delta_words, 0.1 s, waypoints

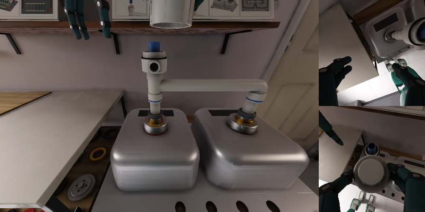R 23 -78 250, -21 82 54, 94 1 35, 69, tips 0 -45 145, 12 41 147, -12 42 147. L -182 -30 353, 0 100 0, 87 0 -49, 93, tips 0 56 146, 12 -55 147, -12 -55 146. Base. Head 0 30. Camera 267, 0 50 87, 100 0 0

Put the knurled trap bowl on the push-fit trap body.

R left 12 away 31 close 15t500529494i500475495m500476496 L right 0 cw 1 open 1t500500500i500500500m500500500 B500500500 E499499
